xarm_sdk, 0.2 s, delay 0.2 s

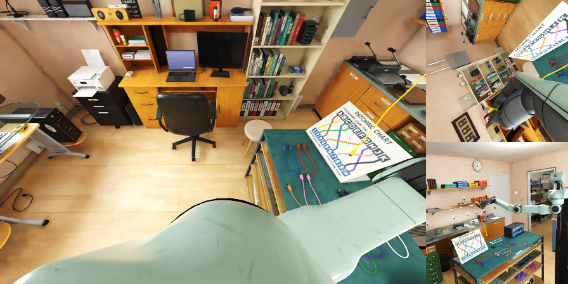R 728 -538 1517, 77 50 40, 54 -18 -82, 0, tips 21 42 149, 22 68 150, 9 53 78, -13 51 70. Base. Head 15 52. Camera 103 19 1676, 59 16 -79, 26 -97 0
arm.set_servo_cartesian([727.8, -537.7, 1517.0, -63.9, -24.2, -68.4])
arm.set_gripper_position(0)
arm.move_thumb(21.1, 41.8, 149.1)
arm.move_index(21.6, 68.3, 150.4)
arm.move_middle(8.6, 53.3, 78.3)
arm.move_ring(-13.4, 50.6, 69.6)
base.move(0.0, 0.0, 0.0)
head.move(15.1, 52.0)

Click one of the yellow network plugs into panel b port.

arm.set_servo_cartesian([726.8, -538.3, 1517.3, -63.9, -24.2, -68.9])
arm.move_thumb(21.5, 49.1, 147.1)
arm.move_index(22.6, 60.9, 148.5)
arm.move_middle(8.6, 53.3, 77.6)
arm.move_ring(-13.5, 50.6, 69.7)
base.move(0.0, 0.0, -11.7)
head.move(15.0, 52.0)
